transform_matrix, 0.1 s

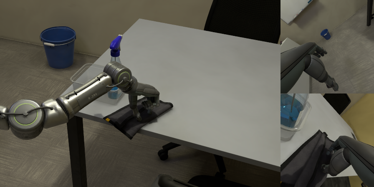R 605 -918 772, -6 -17 -98, 91 -42 2, 25, tips 17 26 147, 18 84 149, 8 52 88, -12 48 78, -26 46 71. L 729 265 759, 0 0 -100, -100 0 0, 114, tips 18 13 147, 25 -124 148, 5 -124 149, -15 -125 145, -33 -123 122. Camera -574 -1288 1694, 79 26 -56, 33 -94 2
right matrix: 0.415 0.908 -0.056 0.605 0.892 -0.418 -0.170 -0.918 -0.178 0.021 -0.984 0.772; gripper: 0.025; thumb: 0.017 0.026 0.147; index: 0.018 0.084 0.149; middle: 0.008 0.052 0.088; ring: -0.012 0.048 0.078; little: -0.026 0.046 0.071
left matrix: 0.000 -1.000 -0.002 0.729 -1.000 0.000 0.002 0.265 -0.002 0.002 -1.000 0.759; gripper: 0.114; thumb: 0.018 0.013 0.147; index: 0.025 -0.124 0.148; middle: 0.005 -0.124 0.149; ring: -0.015 -0.125 0.145; little: -0.033 -0.123 0.122

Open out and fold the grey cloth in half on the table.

right matrix: 0.322 0.945 -0.061 0.623 0.912 -0.327 -0.247 -0.920 -0.253 0.024 -0.967 0.771; thumb: 0.017 0.027 0.148; index: 0.018 0.085 0.150; middle: 0.008 0.052 0.089; ring: -0.012 0.048 0.079; little: -0.025 0.046 0.071
left matrix: -0.001 -1.000 -0.002 0.729 -1.000 0.001 0.003 0.265 -0.003 0.002 -1.000 0.758
